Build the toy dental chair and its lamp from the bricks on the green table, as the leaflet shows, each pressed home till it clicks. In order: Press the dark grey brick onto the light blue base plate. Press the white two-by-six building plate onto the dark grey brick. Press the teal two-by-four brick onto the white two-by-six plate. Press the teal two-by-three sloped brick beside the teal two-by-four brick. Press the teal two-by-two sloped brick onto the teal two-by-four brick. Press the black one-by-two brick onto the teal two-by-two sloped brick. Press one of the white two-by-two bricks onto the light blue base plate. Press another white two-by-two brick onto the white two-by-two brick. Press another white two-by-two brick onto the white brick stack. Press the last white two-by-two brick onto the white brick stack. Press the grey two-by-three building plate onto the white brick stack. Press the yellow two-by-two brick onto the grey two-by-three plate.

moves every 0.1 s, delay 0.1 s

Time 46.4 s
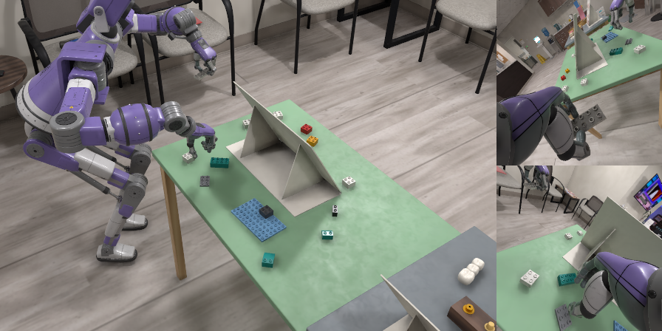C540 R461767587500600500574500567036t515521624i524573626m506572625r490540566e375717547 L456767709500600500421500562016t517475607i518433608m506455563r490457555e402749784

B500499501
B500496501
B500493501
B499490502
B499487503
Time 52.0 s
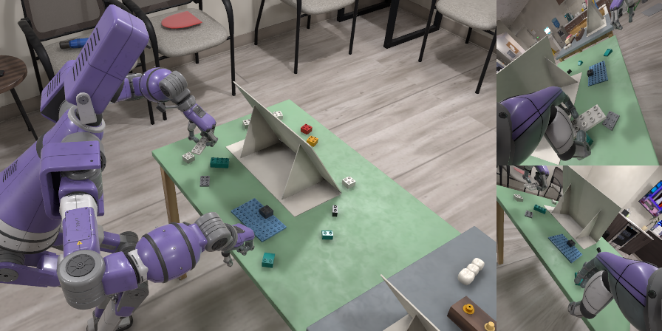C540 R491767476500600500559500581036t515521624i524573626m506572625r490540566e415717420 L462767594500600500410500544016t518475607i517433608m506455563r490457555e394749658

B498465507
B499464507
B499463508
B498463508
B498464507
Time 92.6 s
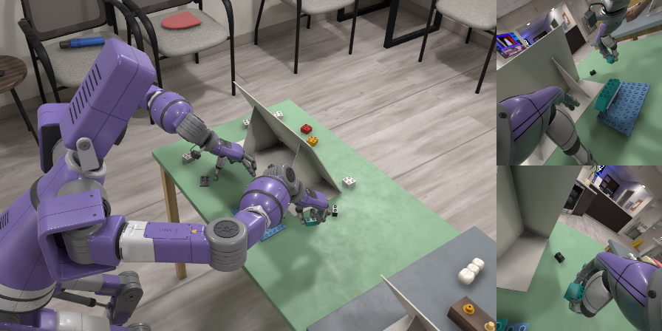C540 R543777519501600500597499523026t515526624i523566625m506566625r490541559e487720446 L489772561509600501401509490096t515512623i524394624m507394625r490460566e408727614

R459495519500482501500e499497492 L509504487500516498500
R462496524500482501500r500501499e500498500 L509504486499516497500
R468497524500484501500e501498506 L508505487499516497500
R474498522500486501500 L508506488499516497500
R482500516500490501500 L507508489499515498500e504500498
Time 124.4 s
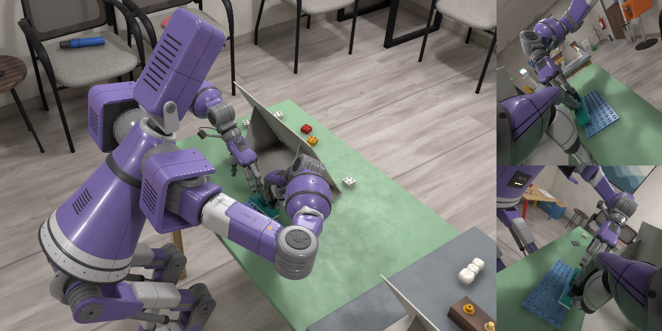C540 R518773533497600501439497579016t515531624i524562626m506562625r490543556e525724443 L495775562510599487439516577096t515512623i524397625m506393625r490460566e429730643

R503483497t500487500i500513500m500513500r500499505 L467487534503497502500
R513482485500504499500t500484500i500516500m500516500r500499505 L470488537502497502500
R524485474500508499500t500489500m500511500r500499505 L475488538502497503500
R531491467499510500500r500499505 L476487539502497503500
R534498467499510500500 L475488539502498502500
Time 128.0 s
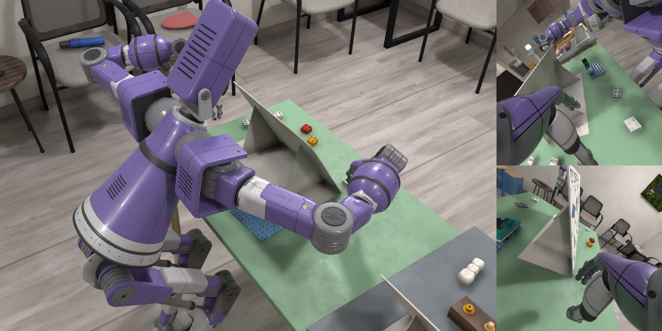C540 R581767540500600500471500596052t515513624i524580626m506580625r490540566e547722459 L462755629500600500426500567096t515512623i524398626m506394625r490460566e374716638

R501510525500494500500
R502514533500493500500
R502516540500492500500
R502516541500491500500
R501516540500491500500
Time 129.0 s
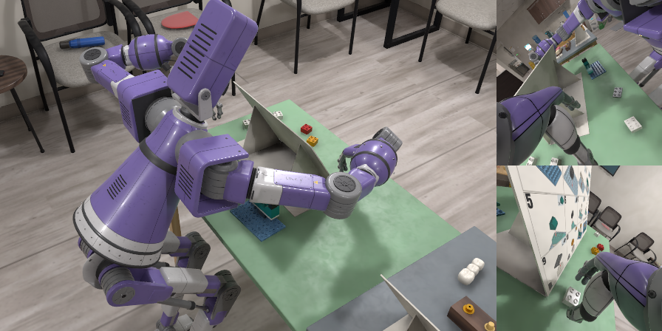C540 R583782574499600500447500585052t515513624i524580626m506580625r490540566e558730495 L462755629500600500426500567096t515512623i524398626m506394625r490460566e374716638

R500506503
R500503501
hold
hold
hold
R501506499t500507500i500495500m500495500
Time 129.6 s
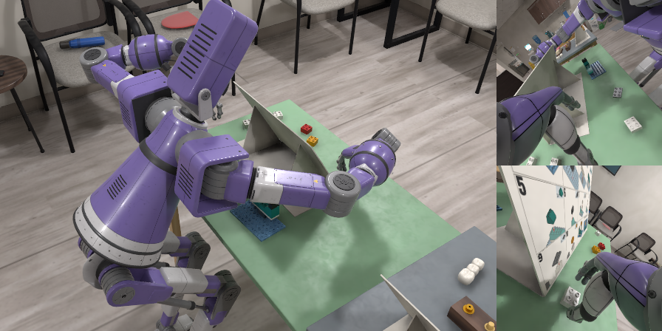C540 R583785576500600500447500585052t515513624i524580626m506580625r490540566e558731498 L462755629500600500426500567096t515512623i524398626m506394625r490460566e374716638

R502512499
R501513500t500506500i500495500m500495500
R500511500t500504500i500494500m500495500
Rt500504500i500494500m500495500
R500501500t500504500i500494500m500495500
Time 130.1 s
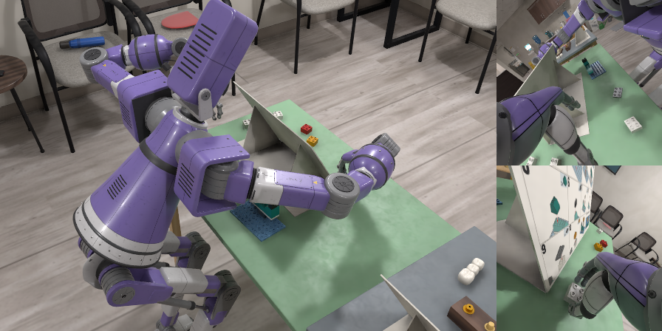C540 R583790576500600500447500585039t515521624i524574626m506574625r490540566e557734498 L462755629500600500426500567096t515512623i524398626m506394625r490460566e374716638

R500500500t500504500i500494500m500495500
Rt500504500i500494500m500495500
Rt500499500i500499500m500495500
Rt501507498i499496499m500498499
Rt502521494i498490497m500493497r500500498
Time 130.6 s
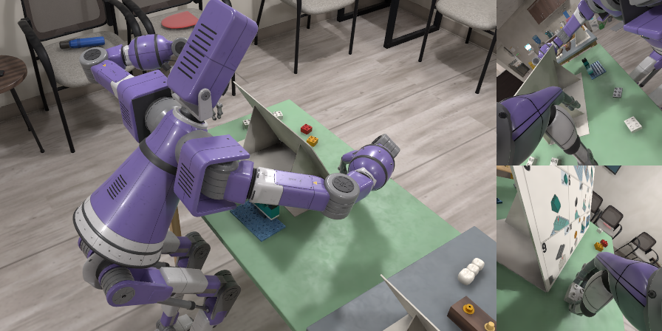C540 R583790576500600500447500585029t515523625i524567626m506567626r490540566e557734498 L462755629500600500426500567096t515512623i524398626m506394625r490460566e374716638

R500499499t503533488i498485495m499488494r500500497
R501491497t503534487i498483494m499485494
R504482493500501500500i498482494r500500497
R510476482500505500500m500485494r500500497
R515473470501509500500
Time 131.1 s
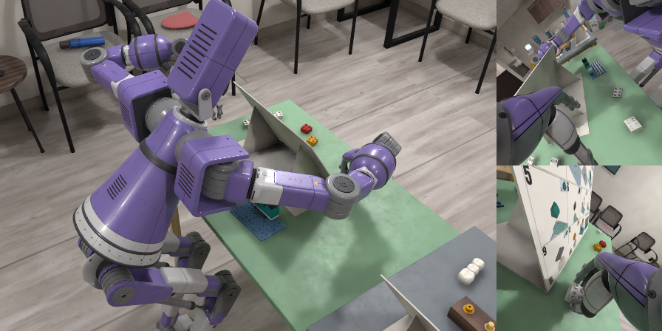C540 R584786574500600500447500585026t514526624i524566625m506567625r490541562e557732496 L462755629500600500426500567096t515512623i524398626m506394625r490460566e374716638

R518472462500511500500r500501497e498484466
R519473461500511500500e496484468
R517477465500510500500e495489473
R514482470500508500500t505533488r500501498e496492480
R511487479500506500500e497494487
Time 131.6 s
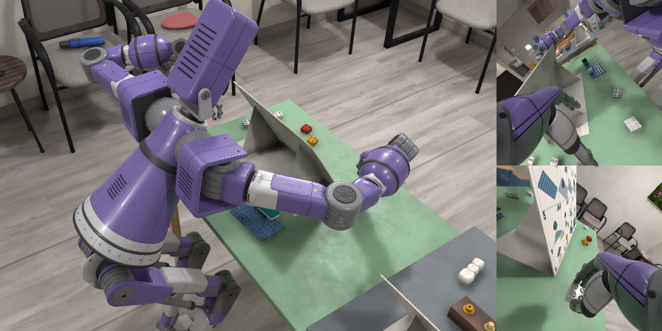C540 R593771555500600500465500593026t514526624i524566625m507567625r490542558e556725480 L462755629500600500426500567096t515512623i524398626m506394625r490460566e374716638

R508490487500504500500e498495492
R503496493r500501499
hold
hold
hold
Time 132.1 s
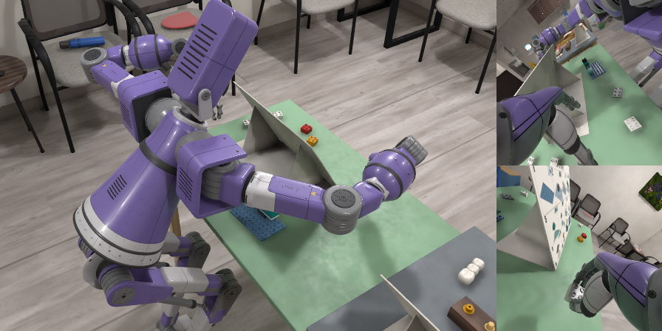C540 R596767548500600500470500595026t515526624i524566625m507567625r490543556e555723475 L462755629500600500426500567096t515512623i524398626m506394625r490460566e374716638

B498501498
B494505493
B488510487
B482515480
B477520473
B473525466
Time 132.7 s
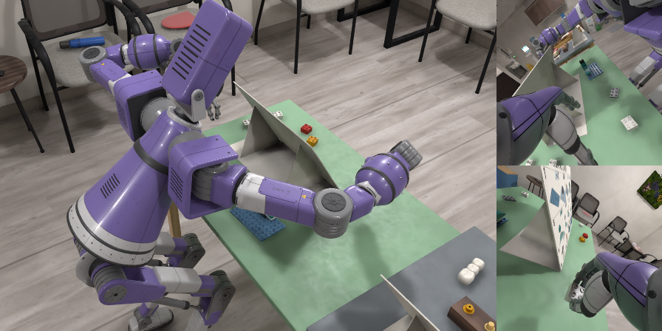C540 R591768543500600500474500597026t515526624i524566625m507567625r490543556e546723472 L460755628500600500428500570096t515512623i524398626m506394625r490460566e372716641

B469529461
B465532457
B461535454
B460536453
B460537450
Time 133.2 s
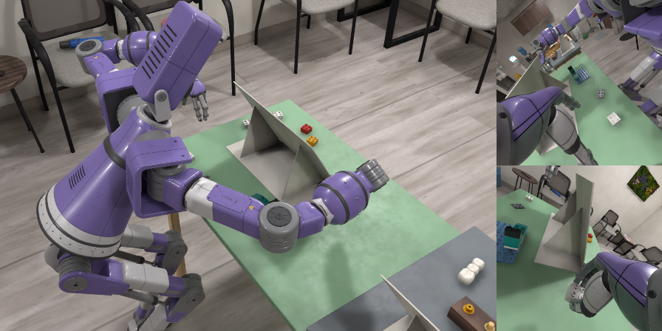C540 R567767524500600500489500599026t515526624i524566625m507567625r490543556e512723460 L451755628500600500440500580096t515512623i524398626m506394625r490460566e367716654

B460538449
B460537450
B461536453
B464533457
B467530460
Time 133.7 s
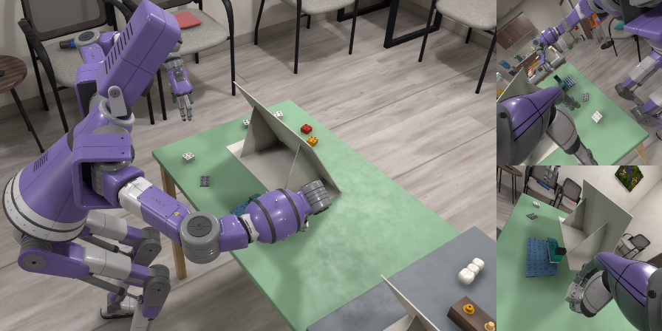C540 R534767506501600500508500600026t515526624i524566625m507567625r490543556e468723454 L440755631500600500456500590096t515512623i524398626m506394625r490460566e362716672

B471526464
B476521470
B480517476
B486512484
B491507490
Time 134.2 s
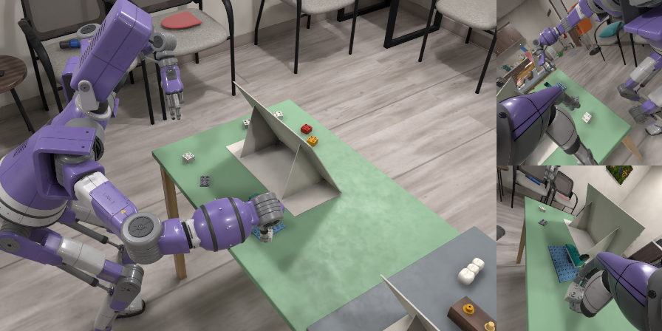C540 R510767497501600500521500598026t515526624i524566625m507567625r490543556e438723454 L433755633500600500468500595096t515512623i524398626m506394625r490460566e361716684

R501501499500500501500
R501501499
Rt506533487
hold
hold
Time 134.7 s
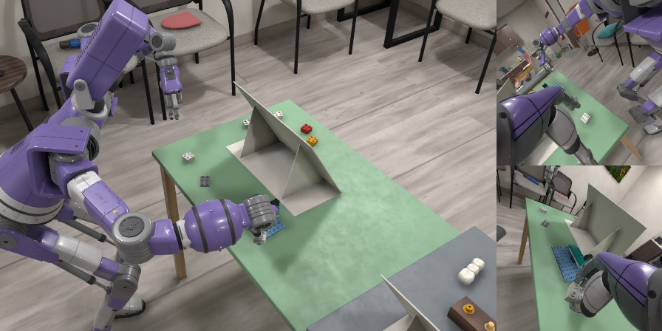C540 R507768496500600500523500597026t515526624i524566625m507567625r490543556e434723454 L432755633500600500470500595096t515512623i524398626m506394625r490460566e361716685

R498504508500494500500
R496508517500488500500
R495510523500484500500
R494511526500482500500
R495512526500482500500
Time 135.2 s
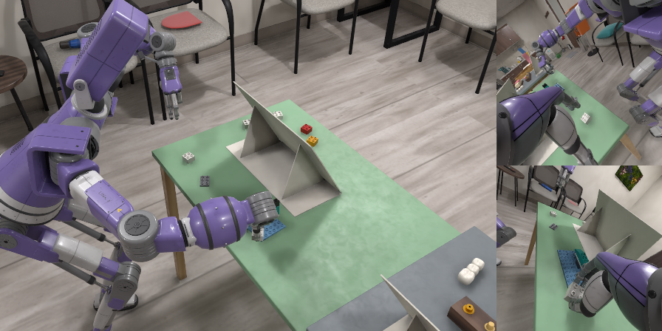C540 R506770502500600500507500600026t516526624i524566626m507567625r490543556e438725458 L432755633500600500470500595096t515512623i524398626m506394625r490460566e361716686

R495512526500481500500
R494512527500481500500
R494512526500482500500e514503519
R494512526500481500500t503533487
R494511526500481500500
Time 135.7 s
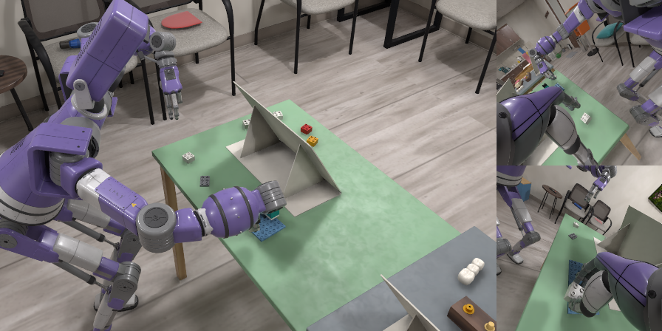C540 R502777517500600500472500596026t516526624i524566626m507567625r490543556e446728468 L432755633500600500470500595096t515512623i524398626m506394625r490460566e361716686

R494512527500481500500
R495512525500483500500
R495512520500487500500
R497510513500492500500
R499506506500496500500
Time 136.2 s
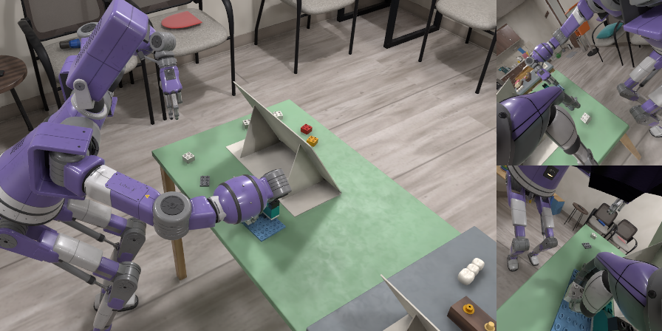C540 R500784530500600500442500582026t516526624i524566625m507567625r490543556e452732480 L432755633500600500470500595096t515512623i524398626m506394625r490460566e361716686

R500504502
hold
R500501500
R500501500
hold
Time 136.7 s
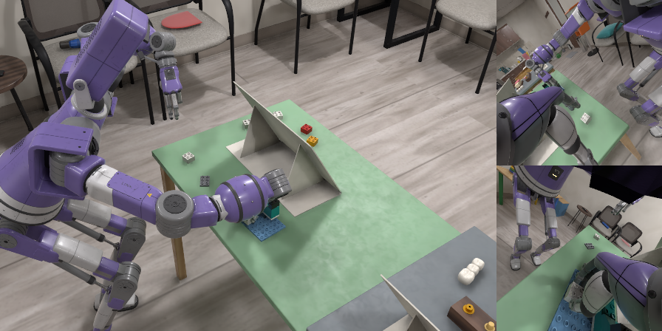C540 R499786532500600500439500579026t516526624i524566625m507567625r490543556e453733482 L432755633500600500470500595096t515512623i524398626m506394625r490460566e361716686

hold
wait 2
R501503499499500500500
R502504499498501501500
R501504500
R500504500
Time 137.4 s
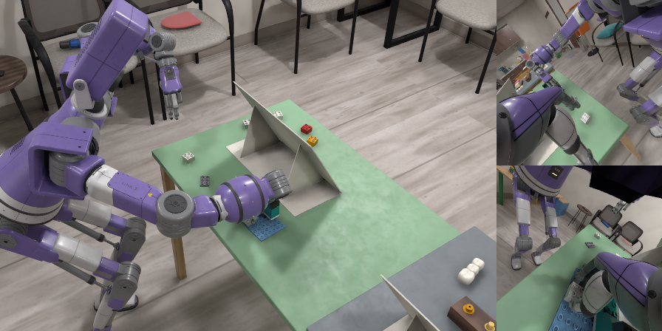C540 R500787532499600499440501580026t516526624i524566625m507567625r490543556e453733483 L432755633500600500470500595096t515512623i524398626m506394625r490460566e361716686

R500505499
R500505499
R500508499
R500510499
R500510499
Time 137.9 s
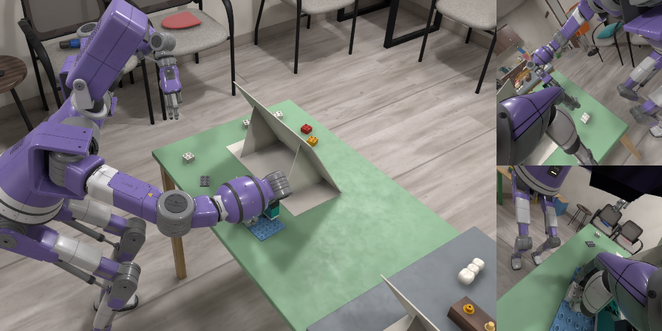C540 R500788532499600499440501580026t516526624i524566625m507567625r490543556e453734483 L432755633500600500470500595096t515512623i524398626m506394625r490460566e361716686

R500510499
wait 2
R500505499
R500501499e500497498
Re500497498
R500501500
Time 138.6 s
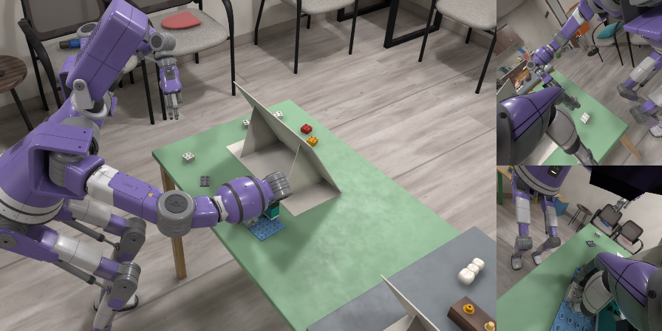C540 R500789532499600499440501580026t516526624i525566625m507567625r490543556e454734483 L432755633500600500470500595096t515512623i524398626m506394625r490460566e361716686

hold
hold
Rt501517495i498491497m499492497 L500505507
R500500500t500499500i500499500m500499500 L499510516
Ri500501500m500501500 L499515526
Rt500499500i500502500m500502500 L499519532
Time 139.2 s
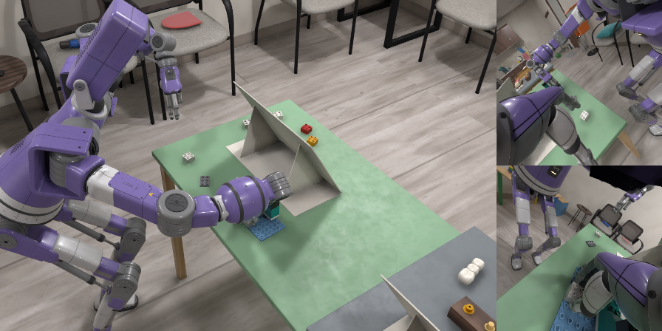C540 R500788532499600499440501580027t516525624i524567625m506567625r490543556e454733483 L432757637500600500470500595096t515512623i524398626m506394625r490460566e359716685

Rt500499500i500502500m500502500 L499520531
R500498500t500498500i500503500m500503500 L499517527
R498490502t500492500i500508500m500508500r500498504 L499513520
R495483507t500490500i500511500m500512500r500499505 L499508514
R485484521500499500500m500508500r500499505 L499504507
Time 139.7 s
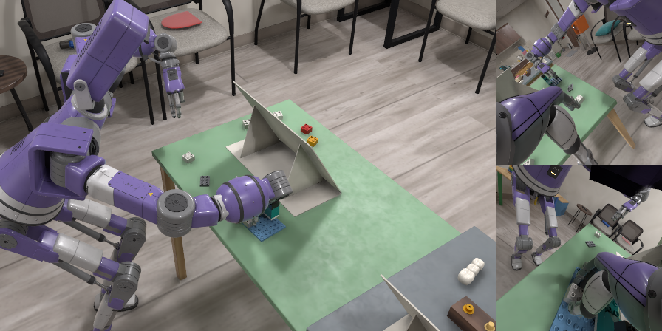C540 R499787532499600499440501580037t515520624i524572626m507572625r490543557e454732482 L431766652500600500470500595096t515512623i524398626m506394625r490460566e355716684

R476490535t500497500r500499505 L500501502
R472496542501499500500i499501500r500499504e501500502
R470500543501498500500r500499504
R469500545
R470500544501499500500
